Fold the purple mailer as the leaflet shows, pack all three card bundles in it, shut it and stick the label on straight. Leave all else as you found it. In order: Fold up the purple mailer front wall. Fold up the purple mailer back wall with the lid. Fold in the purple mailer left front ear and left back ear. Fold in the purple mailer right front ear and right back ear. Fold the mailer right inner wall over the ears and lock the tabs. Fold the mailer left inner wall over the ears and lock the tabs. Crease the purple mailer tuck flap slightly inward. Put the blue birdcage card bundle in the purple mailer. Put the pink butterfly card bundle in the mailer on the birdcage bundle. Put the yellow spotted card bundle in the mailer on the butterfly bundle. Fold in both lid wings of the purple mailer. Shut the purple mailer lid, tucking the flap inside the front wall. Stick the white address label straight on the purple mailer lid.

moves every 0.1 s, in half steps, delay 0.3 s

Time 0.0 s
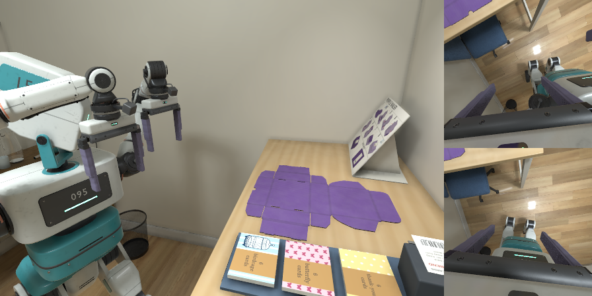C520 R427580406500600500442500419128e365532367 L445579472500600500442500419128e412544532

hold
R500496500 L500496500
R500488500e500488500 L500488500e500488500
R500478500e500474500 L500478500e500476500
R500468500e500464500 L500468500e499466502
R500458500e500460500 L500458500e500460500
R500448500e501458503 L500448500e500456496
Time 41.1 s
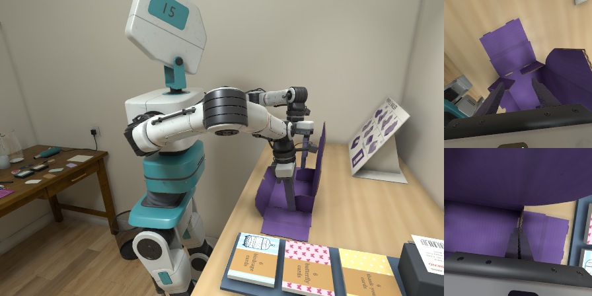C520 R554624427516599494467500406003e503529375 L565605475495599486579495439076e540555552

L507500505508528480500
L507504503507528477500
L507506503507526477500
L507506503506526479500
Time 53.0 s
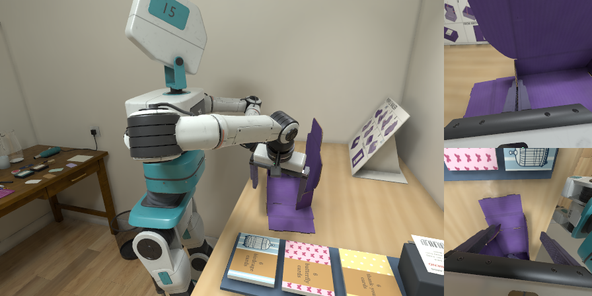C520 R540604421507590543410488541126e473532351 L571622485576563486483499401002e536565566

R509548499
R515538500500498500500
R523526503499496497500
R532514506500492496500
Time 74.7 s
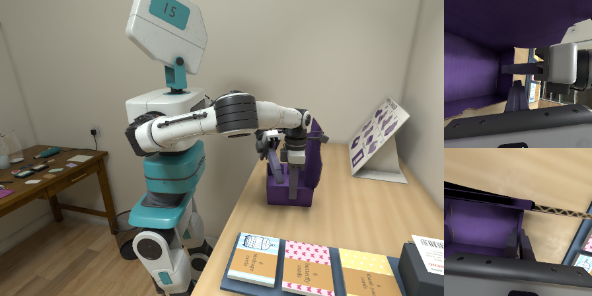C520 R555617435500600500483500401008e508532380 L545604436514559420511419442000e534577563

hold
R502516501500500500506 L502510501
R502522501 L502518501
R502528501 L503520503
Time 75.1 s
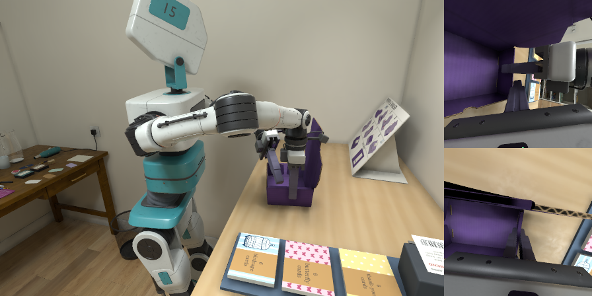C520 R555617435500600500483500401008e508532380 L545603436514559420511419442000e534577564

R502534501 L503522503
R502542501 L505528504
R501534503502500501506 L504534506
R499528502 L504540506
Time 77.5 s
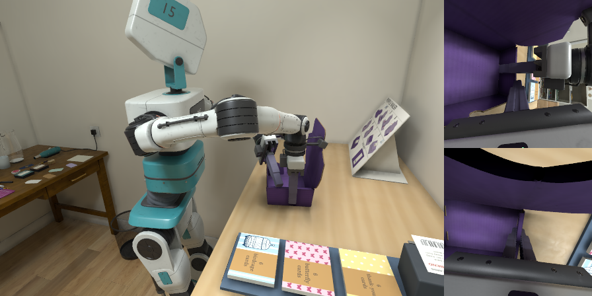C520 R556621435501600500483500401009e509534380 L545607436515553417508415447000e531581567

L505526504
L504508502
L504492502
L507482509511502500510
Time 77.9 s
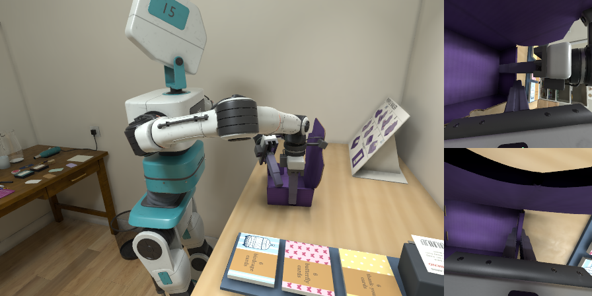C520 R555622435501600499483500401009e509534380 L545607436514554417509416447000e531580567

L509482521512506496507
L513490538516510493509
L519494555522516489500
L521494565524520488515
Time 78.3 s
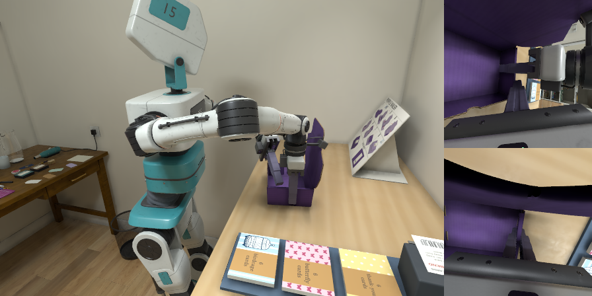C520 R555622435500600500483500401009e508534380 L545604437513559421510420441000e534577565

L522494567526520489500
L523496570527518492506
L524498573529516492500
L527498571532514496506
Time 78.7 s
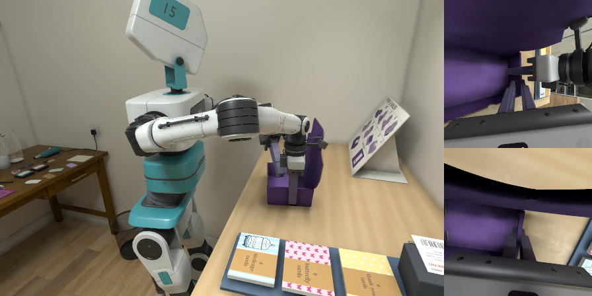C520 R555622435500600500483500401009e508534380 L548602448510570429497429430015e534568570

L528498570534508501500
L529500568535504504506
Re502506501 L529502568535502505500e508460486
L529502568535502505506
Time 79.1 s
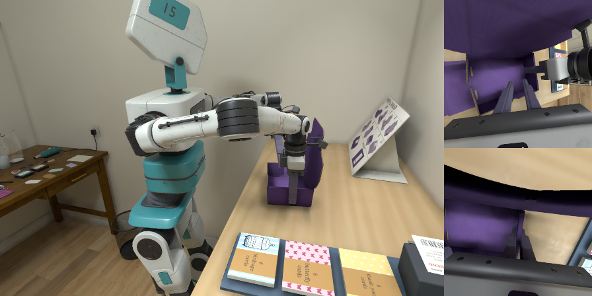C520 R555622435500600500483500401009e508534380 L553601462507581442485444419027e533560573

L529500568535502505500
L529502572532500506504
L529508583530500506500
L527514589523500503500
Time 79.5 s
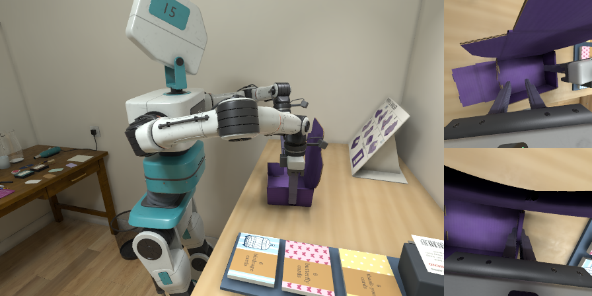C520 R555622435500600500483500401009e508534380 L559600478503594465483466408039e535552571

L524520590513500501500
L520526588
L516530582502500501500
L512536565
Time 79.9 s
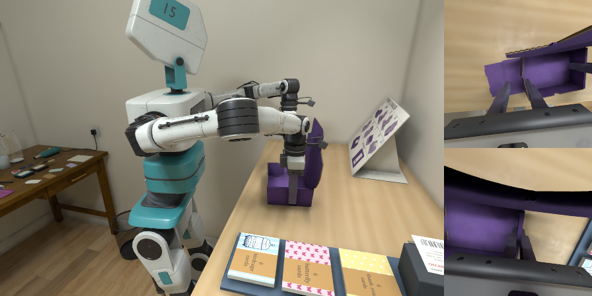C520 R555622435500600500483500401009e508534380 L565602497498599489483489402043e534549571

L510548545
L507554526
L503552510
L502538501
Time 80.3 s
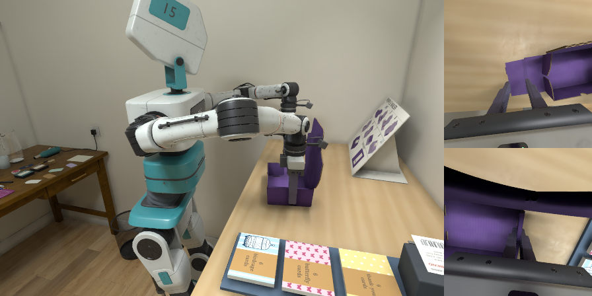C520 R555622435500600500483500401009e508534380 L569608515498600491483490402043e528552582

L501518498
hold
hold
hold
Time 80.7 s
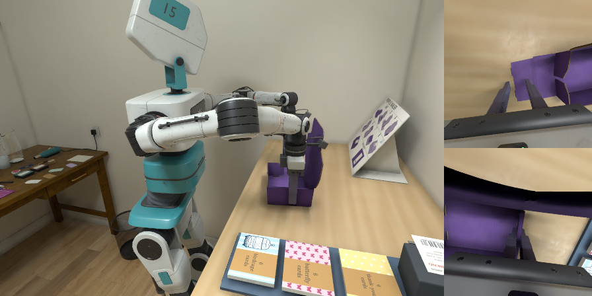C520 R555622435500600500483500401009e508534380 L569618518498600491483491402043e526556585

L503516499e500500500
L503532497e501506498
L502536496e501510498
L500530494
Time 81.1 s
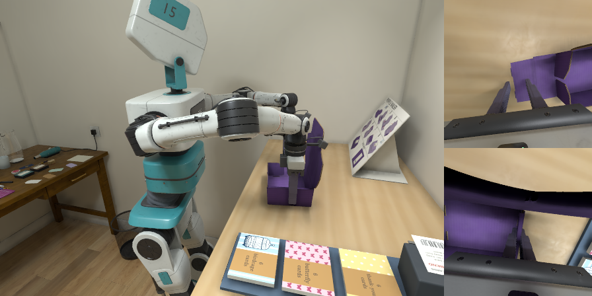C520 R555622435500600500483500401009e508534380 L569619518498600491483491402043e526557585

L500516489
L498510484500500500500
R501510503 L496508477
L496506472
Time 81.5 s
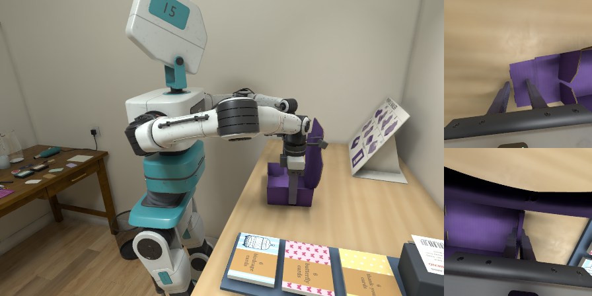C520 R555622435500600500483500401009e509534380 L569624517498600492483491402044e527558584

R500510500 L498506480
L497504481
L497496481
L497486481
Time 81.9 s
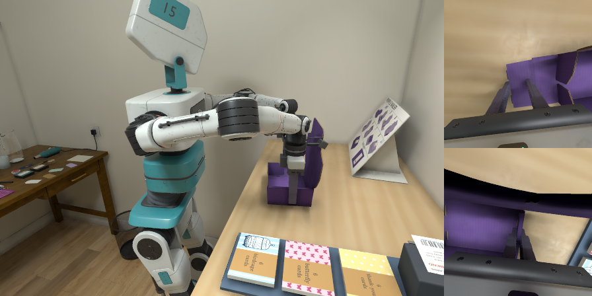C520 R556622435500600499483500401009e509534381 L569625516499600494484493402046e528558582

L499476482
L498474480
L497472475
L495470470
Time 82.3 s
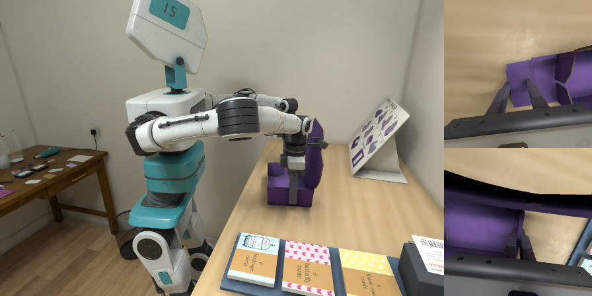C520 R556622435500600499483499401009e508534380 L569624515498600494484494402046e529558582

L495470464496502500497
L495476464
L499494491
L504512521491502501497
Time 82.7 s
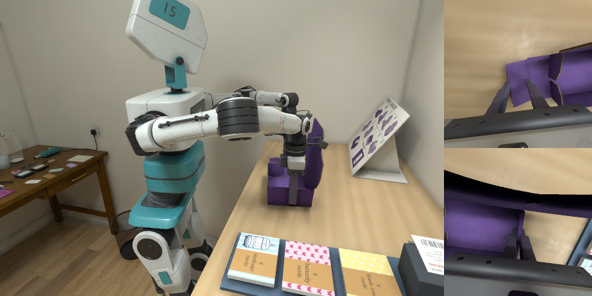C520 R556622435500600499483499401009e508534380 L568616513499600494484494401046e530555580

L507522535
L507524531
L504534517
L502538505
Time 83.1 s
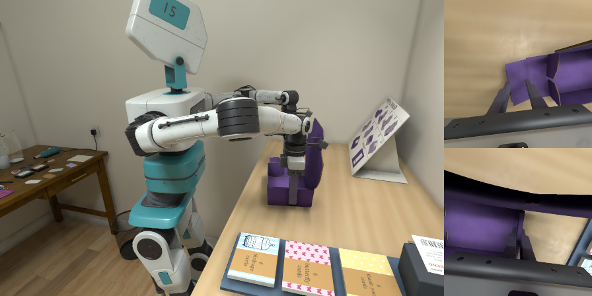C520 R556622435500600500483500401009e509534380 L569615514498600492483492402043e529554581

L500532496
L499518487
L498500480
L497484475
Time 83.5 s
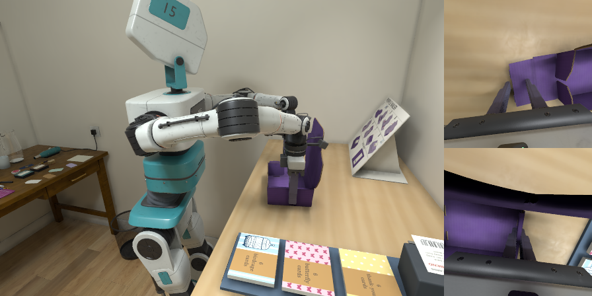C520 R556622435500600500483500401009e509534380 L569622517498600491483491402043e527558584

L495468465
L493458454497500501496
L491462442
L491476438496502500492e519484469
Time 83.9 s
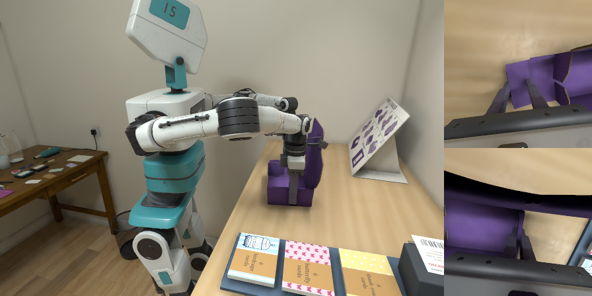C520 R556622435500600499483499401009e509534380 L569621514499600493484493402046e528558582

L492494451497500501500
L497506475502500501492
L501510503507500499500
L505512519512500496492
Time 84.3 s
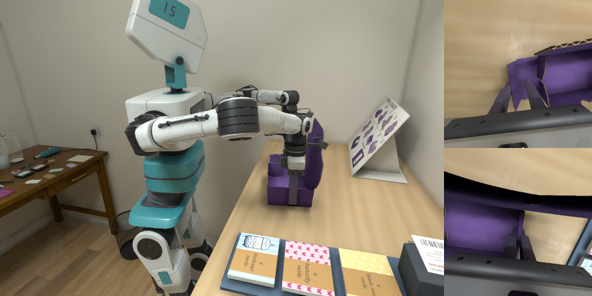C520 R556622435500600499483499401009e509534380 L567614504499600493483493402039e532554576

R500510504 L504508517
L502504505503500499494
L502502501
L503502499501500503492
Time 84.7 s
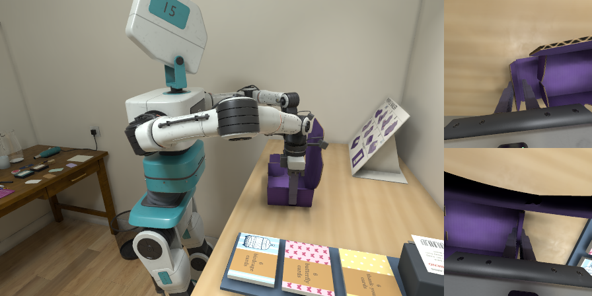C520 R556622435500600499483499401009e509534380 L567616505500600499483499401024e534553573

hold
L500502500500500500496
hold
L502502501500500500497
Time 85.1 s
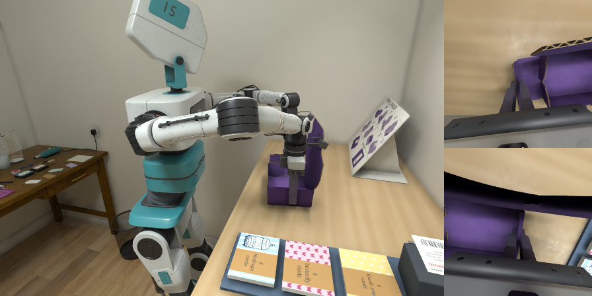C520 R556622435500600499483499401009e509534380 L567616505500600500483500401010e534553572

hold
hold
L500482496
L500464489
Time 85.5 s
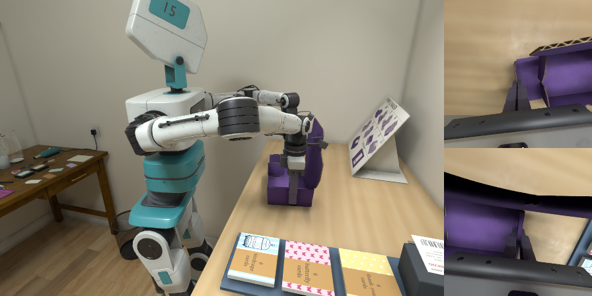C520 R556622435500600499483499401009e509534380 L567616505500600500483500401002e534553572

L498454478503500499500
L496454468507500499500
L495460459512500498500
L493468454514500497500
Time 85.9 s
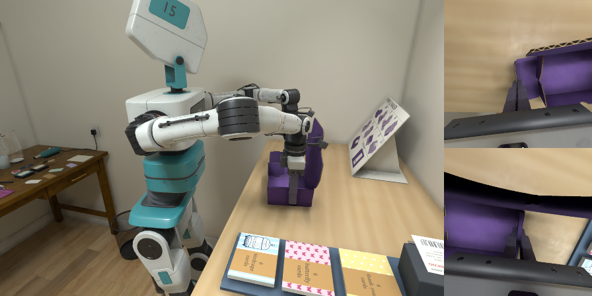C520 R556622435500600499483500401009e509534380 L567611504500600501483501401002e534551571

L492476449516500498500e513454425
Re499500502 L493484448519500497500e506442421
L494490452516500498500e502454427
L495496464510500497500e500474446
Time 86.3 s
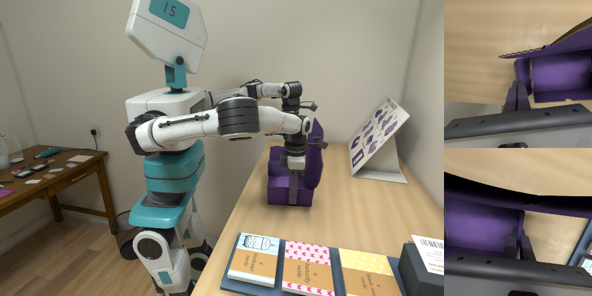C520 R556622435500600499483499401009e509534380 L566603497501599511484511402002e538545560

L502504494496500500500e498494506
L507508526481500503514
L509514542472500504500
L510518545470500505532
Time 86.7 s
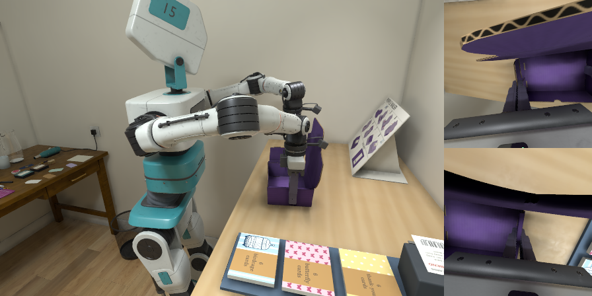C520 R556622435500600500483500401009e509533381 L564600487503597523484523404002e539536544

L508518538472500504500
L507512531477500504509
L506498522486500503500
L505486515
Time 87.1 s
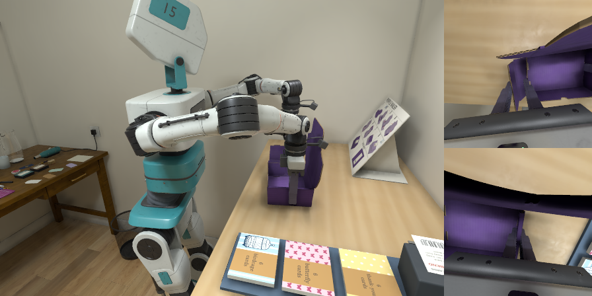C520 R556622435500600499483500401009e508533381 L566602496500600504483504401034e537539560

L503468510504500500500
L504458510509500499500
L506466517
L507482526504500500500
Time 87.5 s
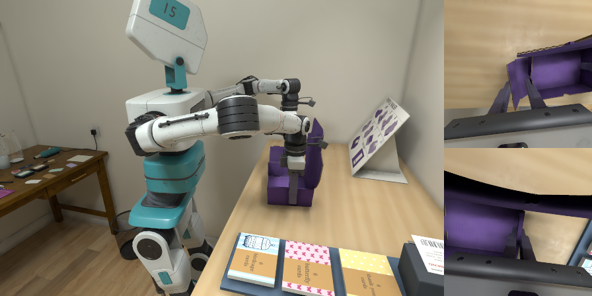C520 R556622435500600499483500401009e509533381 L566601501499600495483495402040e534542571

L509496547
L512504561
L512508561
L509506551
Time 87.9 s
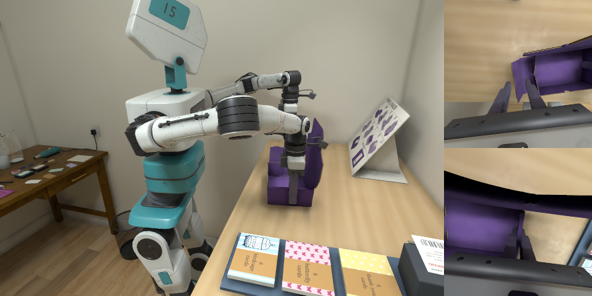C520 R556622435500600500483500401009e509533381 L567594505500600500483500401040e533538571

L507504531
hold
hold
hold
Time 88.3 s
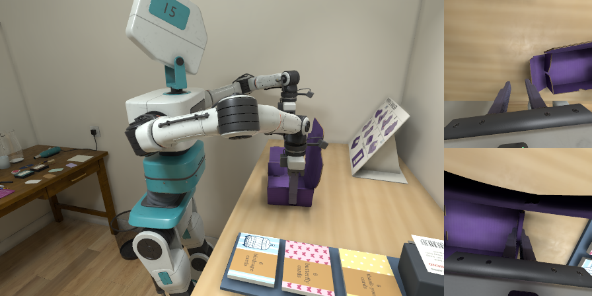C520 R556622435500600499483500401009e509533381 L569595518500600499483499401040e529540579

hold
L500518496
L499534491
L498536488
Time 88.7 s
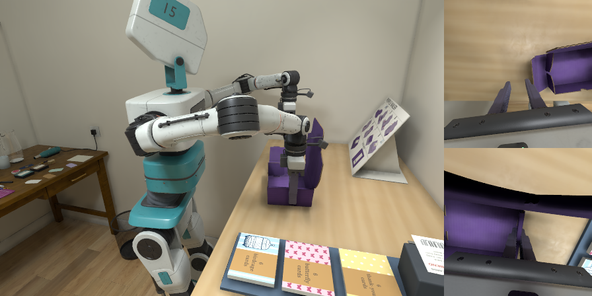C520 R556622435500600500483500401009e509533381 L569595518500600500483500401040e528540580

L499526482
L496512468e510492480
L494502452e515486469
L491496438e523494455
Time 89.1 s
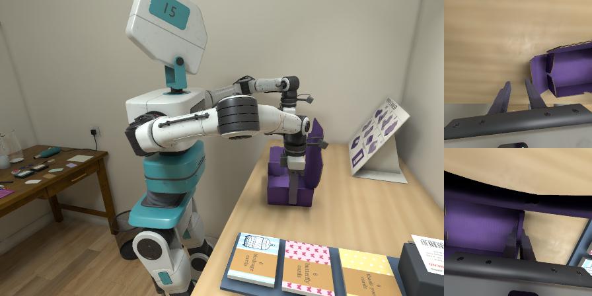C520 R556622435500600499483500401009e509533381 L569601517500600500483500401040e529543579

L490496433500500500506e521494453
L491494438
L492496445500500500517
L493504448
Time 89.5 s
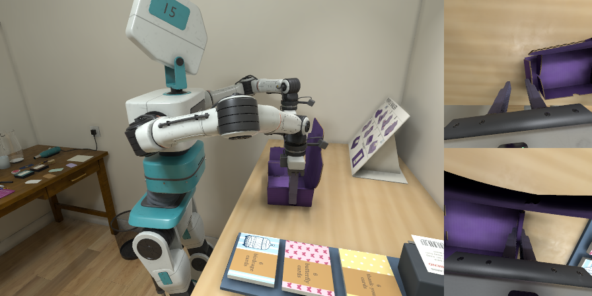C520 R556622435500600499483499401009e509533381 L567601505500600500483500401040e532541573

L492514449500502500508
L494526457
L495536464499500502492
L495544474
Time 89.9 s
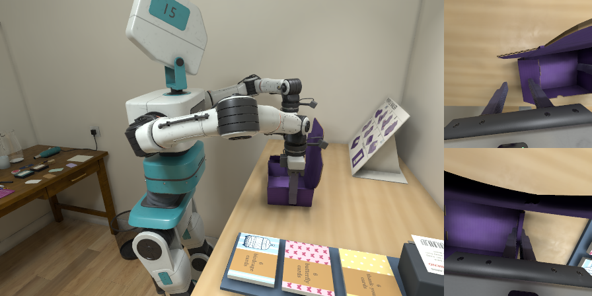C520 R556622435500600499483500401009e508534381 L565601493500600500483500401064e536540563

L498548480498500499471
L499552491
L502550501500500500461
L502534512
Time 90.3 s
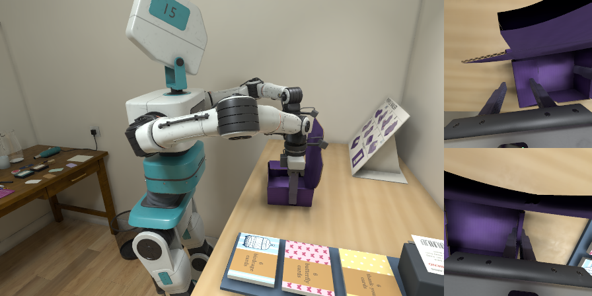C520 R556622435500600499483500401009e508534381 L563609485500600500483500401065e539543556

L503522510499502502490
L502520512501500503490
L501516509501500503491
L501514507502500501492
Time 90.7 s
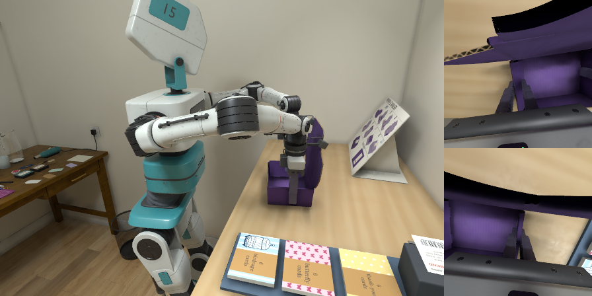C520 R556622435500600500483500401009e509534381 L564616486501600499483500401019e539547557

L501514507502500501492
L502512505501500503492
L502512505501500503493
hold
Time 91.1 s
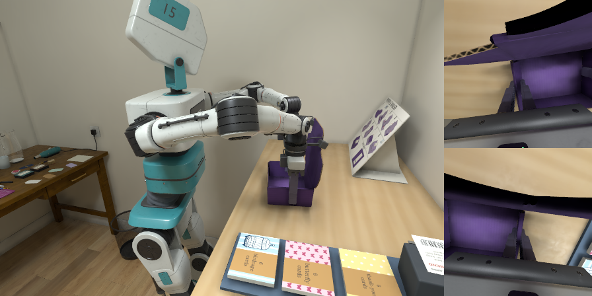C520 R556622435500600500483500401009e508534381 L564616486500600499483500401015e539547557

hold
hold
hold
hold
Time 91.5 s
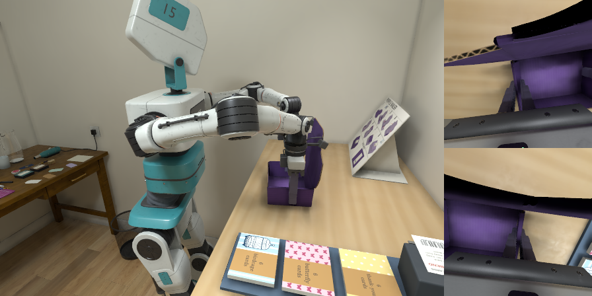C520 R556622435500600500483500401009e508534381 L564617486500600499483499401013e539547557

hold
hold
R499506502
R499502502502500501517
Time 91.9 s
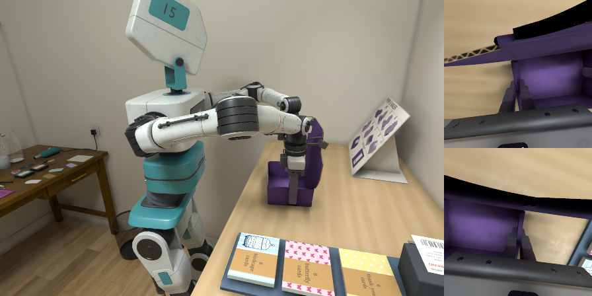C520 R556622435500600500483500401009e508534381 L564617486500600499483499401012e539547557

R499500502
hold
hold
hold
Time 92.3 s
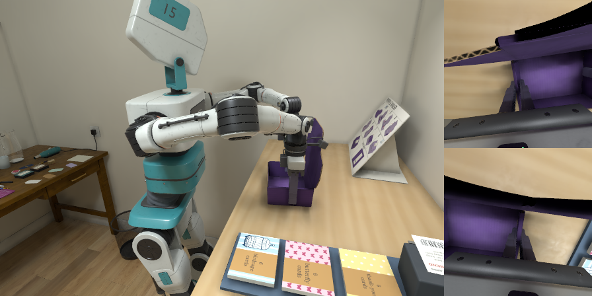C520 R556622435500600500483500401009e508534381 L564617486500600500483499401012e539547558

hold
R503496499
R503472499
R502446501 L501508503500500500490
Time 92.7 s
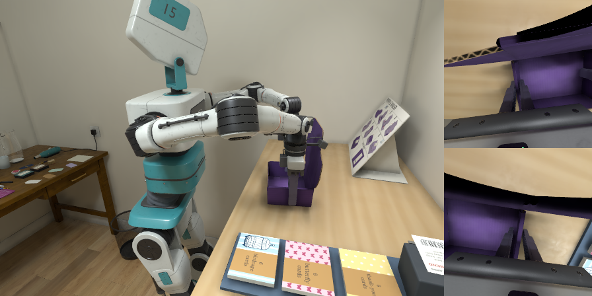C520 R555622435500600500483500401026e508534380 L564617487500600500483500401011e539547558

R501430509503502499500
R499432519510504497495
R499454539520508493500
R500480554528510490491e484498476
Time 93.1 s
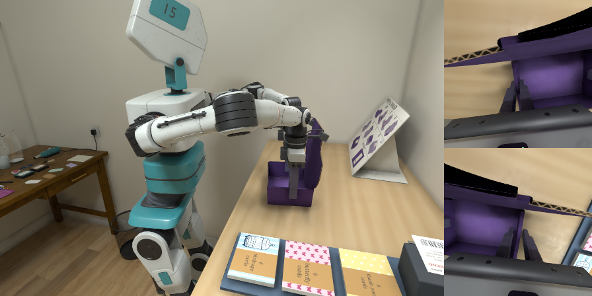C520 R556615435500600501483501401026e507531380 L564617487500600500483499401010e539547558

R497494561532512489500
R498498564535512488500
R498500564535512488497
R498498564533512488493
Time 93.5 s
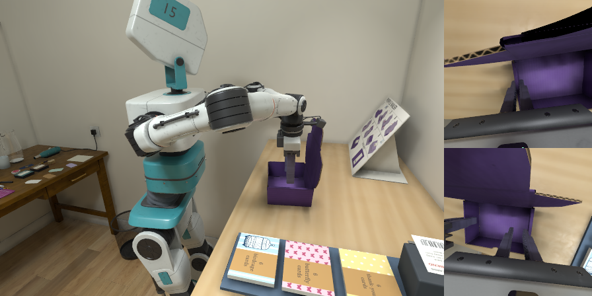C520 R555604445507598517477518404019e504528377 L564617487500600500483499401008e539547558

R498498564533512488500
R499498562533512488500e492518484
R499496560535512488500e491512485
R499496560535512488496e496516490
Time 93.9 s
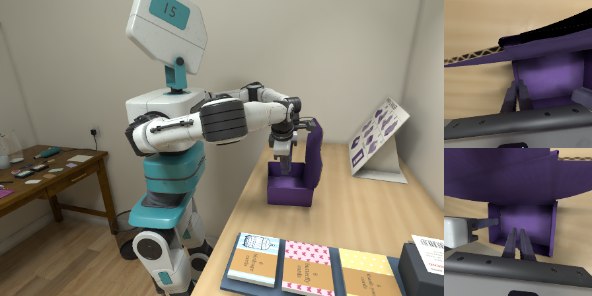C520 R554604459519590540472544415010e501532371 L564617487500600500483500401008e539547558

R499496560533512488500e502522494
R499496560532512489497e507526499
R499496560530510491500
R500500558523508492500
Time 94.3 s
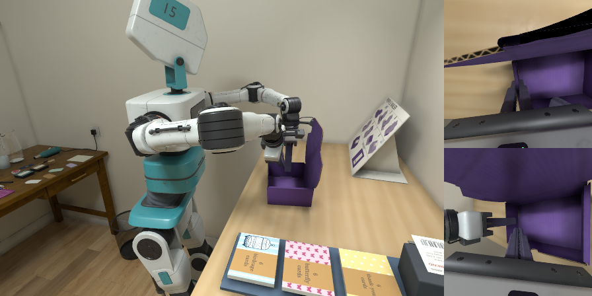C520 R554603473531574559469567432002e500536368 L564617487500600500483500401008e539547558

R504504549513504494500
R507508535
R508506518
R504502506
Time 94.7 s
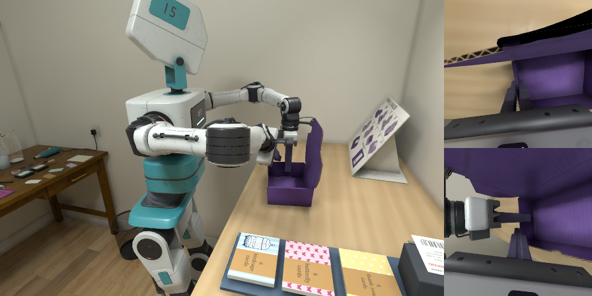C520 R553603485540561569470580447000e503544369 L564617487500600500483500401008e539547558

hold
hold
hold
hold
R499502497
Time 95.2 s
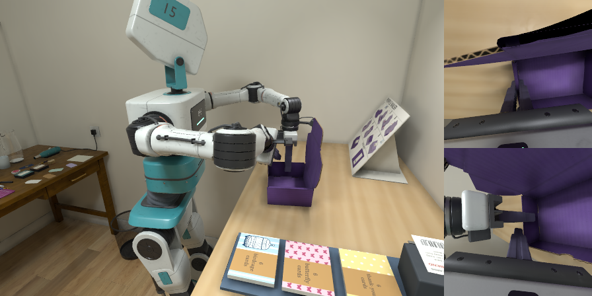C520 R554603490541559570471581449000e506548372 L564617487500600500483500401008e539547558

hold
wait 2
R501510498 L500512500500500500506
R501520498 L500520500
R502524496 L500526500
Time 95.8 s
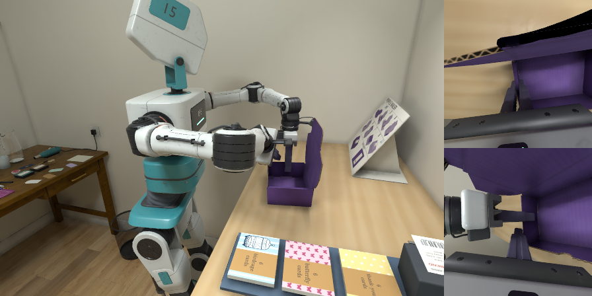C520 R554604489541559570471581449000e506548372 L564617487500600500483500401008e539547558

R502526496 L500532500
R500532494 L500538500500500500506
R500540494 L500534500
R501546492 L500526500
